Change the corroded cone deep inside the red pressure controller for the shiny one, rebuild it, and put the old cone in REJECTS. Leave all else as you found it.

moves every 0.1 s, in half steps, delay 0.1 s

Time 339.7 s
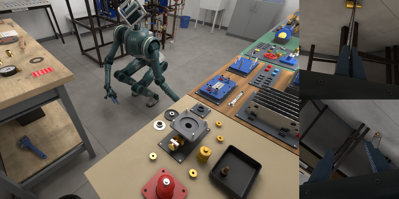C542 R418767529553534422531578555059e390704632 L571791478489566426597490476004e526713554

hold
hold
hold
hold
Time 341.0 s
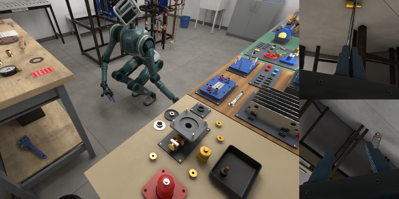C542 R407767537553534422531578555059e378704641 L560791487489566426597490476004e514713562

hold
hold
hold
hold
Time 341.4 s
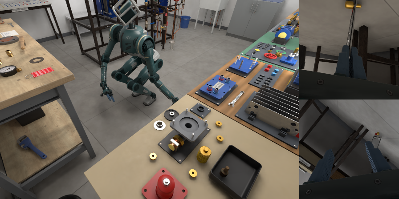C542 R406767538553534422531578555059e378704642 L559791487488566426597490476004e514713563

hold
Le509500514
Le519500527
Le526500532
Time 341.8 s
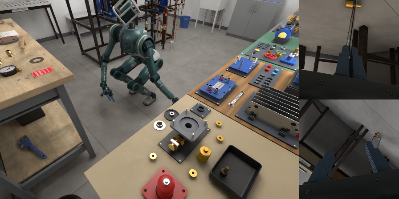C542 R407767538553534422531578555059e378704642 L560791487488566426597490476004e515713564

Le527498530
L498500499e529494529
Le531492525
Le532490521
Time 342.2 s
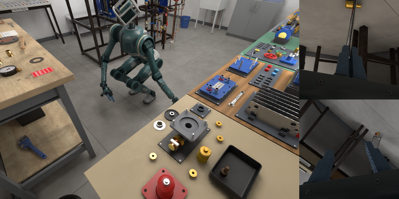C542 R406767538553534422531578555059e378704642 L559791487489566426597490476004e520713570

Le531490519
L500498500e532488517
Le532486513
L502496501
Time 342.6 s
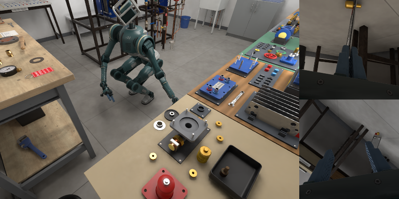C542 R407767538553534422531578555059e378704642 L559791487489566426597490476004e527710574

L504496501e514494508
L504488500497500497500e509498516
L503480503495500491500
L500472506492500488500
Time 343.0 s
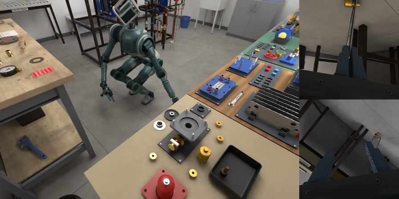C542 R407767538553534422531578555059e378704642 L560789487490566425596488477004e530709576

L499470508490498487500
L499478504
L499490502
hold
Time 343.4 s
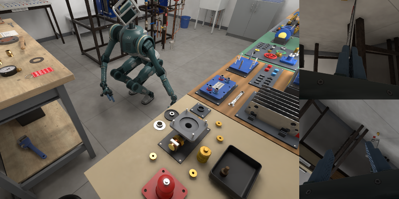C542 R406767538553534422531578555059e378704642 L560784488495563422596481478004e529709584

hold
hold
R500496500 L500494500
R500486500e500486500 L500486500e500486500
R500476500e503474499 L500476500e498476499
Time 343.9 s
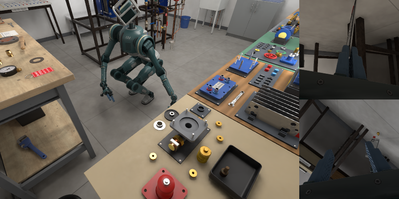C542 R407766538553534422531578555059e377704642 L560784488495563422596481478004e530709585

R500468500e503466497 L501468498e497466497
R500462500e500462500 L500460500501500498500e499462502
R500452500e495456502 L500450500e502456505
R500446500e491454505 L500446500e505454509
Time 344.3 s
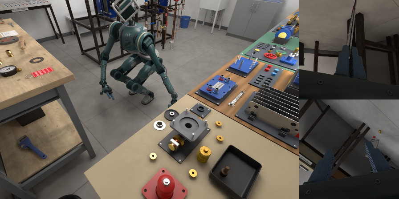C542 R406759538553534422531578555059e377698642 L560776488495563423596480478004e530703585

R500452500e495456502 L500452500e503456503
R500454500e497456501 L500454500e501458503
R500460500e503458499 L500460500e498458499
R500460500e503458499 L500458500e498458499
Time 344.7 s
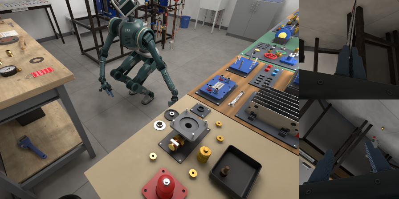C542 R406748538553534422531578555059e376688643 L560766488495563423596480478004e530693586

R502460501e500458500 L498458499e498458499
R500458500e500458500 L498458499e498458499
R500456500e500458500 L500456500e499458502
R500458500e502458501 L500456500e500458500
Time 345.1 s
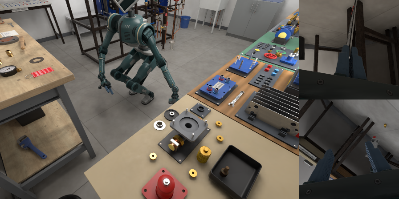C542 R406740538553534422531578555059e376679642 L560757488495563423595480478004e530684586

R499458502e499458502 L500456500e499456502
R500458500e500458500 L500458500e498458499
R500456500e498456499 L500456500e499458502
R500458500e501458498 L500458500e500458500
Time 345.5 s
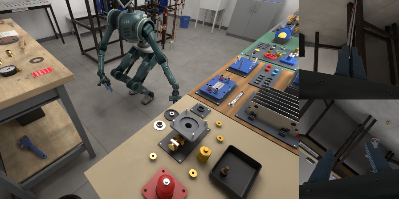C542 R407731538553534422531578555059e376671643 L560748488495563423595480478004e530676586

R500458500e500458500 L500456500e499456502
R500460500e503458499 L500458500e498458499
R500458500e503458499 L500458500e498458499
R500456500e500456500 L500456500e498458499
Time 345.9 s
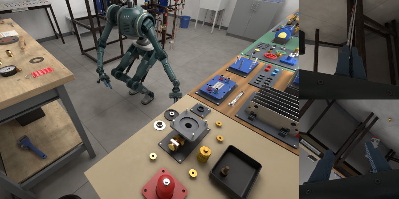C542 R406722538553534422531578555059e376662643 L560739488495563423595480478004e530667586

R502458501e500456500 L500456500e498458499
R500458500e500456500 L500456500e500458500
R500458500e500458500 L500458500e499458502
R500458500e500458500 L500458500e500458500
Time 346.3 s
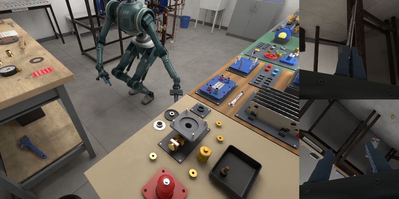C542 R407713538553534422531578555059e376653642 L560730488495563423596480478004e530658586

R500458500e500458500 L500456500e500458500
R500462500e503460499 L500460500e498458499
R500468500e509462495 L500466500e494462493
R500478500e510470496 L500478500e493470491
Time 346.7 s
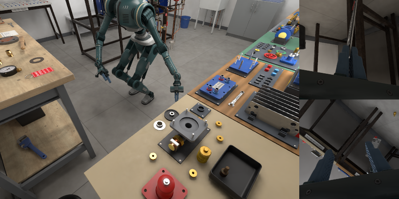C542 R407705538553534422531578555059e376644642 L560722488495563423595480478004e530649586

R500486500e505484498 L500488500e496484494
L500496500
hold
hold
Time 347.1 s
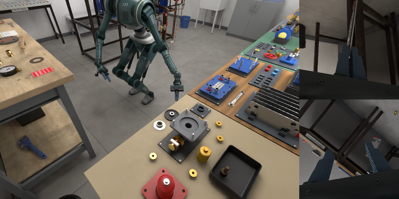C542 R407703538553534422531578555059e378640642 L560720488495563423596480478004e529645584

hold
R484518519504498506470 L482484486499516502500
R463538544507496514500 L462466470499534502500
R442558570512494520500 L437442458502556501500
R434568586515494523500 L419430461504574500500
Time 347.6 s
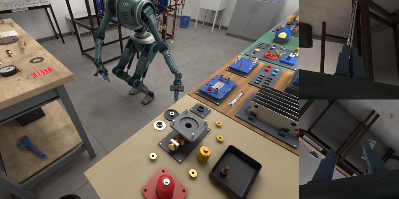C542 R403706542552538424527577557046e376639644 L556717485486563424593481467004e532644583

R429572597516492526500 L407424469507584498500
R432570602516492524500 L403424485510586497500
R434570607519490523500 L400422497512586496500e542458437
R439568609519490523500 L405422507515584495500e534458432
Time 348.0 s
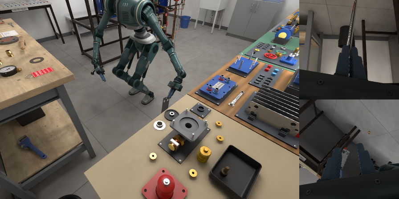C542 R387723564547557433509573568029e369637654 L536700479445568451554484417004e545634570

R447566612519490523500 L404422509514582493500e525456426
R453566617522490521500 L405422512511578489500e518456423
R459562619522490520500 L406422508507572488500e509456422
R467562622523488518500 L408422504506566485500e499458420
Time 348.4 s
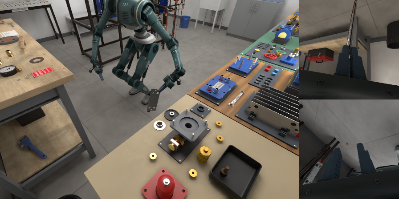C542 R377735585542571443495564576029e367636660 L518686480433574489505491401004e549627558

R471560626521488517500 L410420499502562484500
R478556627521486517500 L413420496498556484500
R485554630522486515500 L417420493492550482500
R491550630523486513500 L419418492487548480500
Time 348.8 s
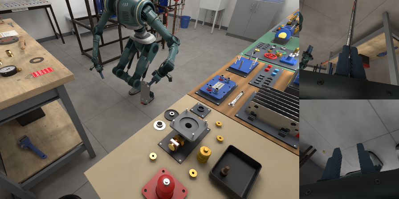C542 R371747611537584459480550584029e367636666 L499670480445581520460495409004e548617542

R498548635525484514500 L420414490483544478500
R502544636525482512500 L422412491478542479500e469450436
R508540637523482511500 L426412490471538480500e466458445
R515536635524482510500 L428408491465536480500e463462451
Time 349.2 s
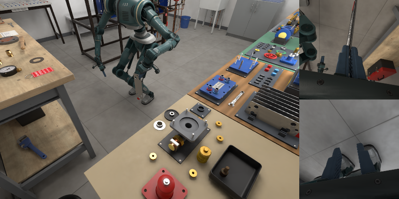C542 R370758639532592478466533588029e369637672 L482653479467591524432495427004e543606527

R523534636524480510500 L433404491458532481500e463468457
R530532635523478507500 L435404489452528485500
R543528631523476507500 L440406489448526490500
R555526621521476506500 L446412489448524496500
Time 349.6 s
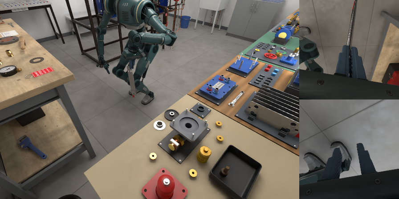C542 R374765667527596498452515586029e373639677 L468634477485599502415488449004e535600518

R576528608517474505500 L446420489447526503500
R587528590514474503500 L447426488448528507500
R585524562509478504500 L439426485445532508500
R571518537504484501500 L431422485442538509500
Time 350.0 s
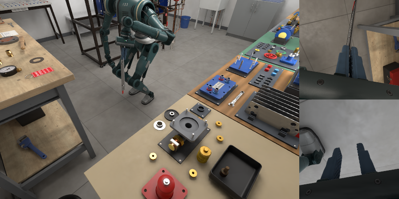C542 R389771690522596515437502577029e382643680 L457616475482593467408472473004e531597515

R542510514500490500500 L419414487440546511500
R513502505 L411406491436550509500
L408398498433552506500
R500500500 L411396508431552501500
